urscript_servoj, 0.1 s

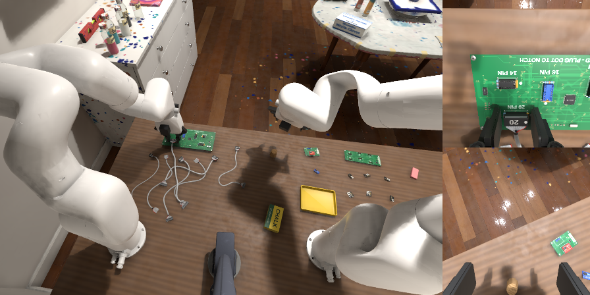R joints 59 -15 -36 147 -57 39 95, 470 -223 160, 44 -24 -87, -49 -87 0, 89. L joints 12 9 1 141 0 30 8, 461 240 43, 0 0 -100, -8 -100 0, 35. Camera -89 4 796, 56 3 -83, 6 -100 0
servoj([1.0234, -0.2617, -0.6316, 2.5701, -0.9898, 0.6779, 1.6555]) # right
rq_move(1) # right
servoj([0.2086, 0.1612, 0.0123, 2.4608, -0.0029, 0.5223, 0.1388]) # left
rq_move(154) # left

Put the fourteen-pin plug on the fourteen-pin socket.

servoj([0.2406, 0.0816, 0.0346, 2.4626, -0.0120, 0.5721, 0.1914]) # left
rq_move(163) # left
